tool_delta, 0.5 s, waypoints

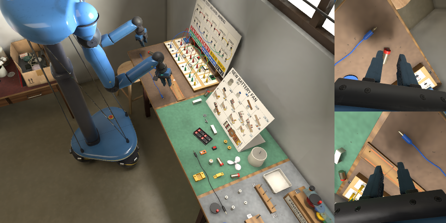R 5 1232 1170, 25 97 -4, -92 25 30, 30. L -174 1233 1600, 14 97 22, 44 -26 86, 30. Base. Camera 1339, 0 80 61, 100 0 0

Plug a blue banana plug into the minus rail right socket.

R545486500501511490500 L515487493500510510500 B500500500
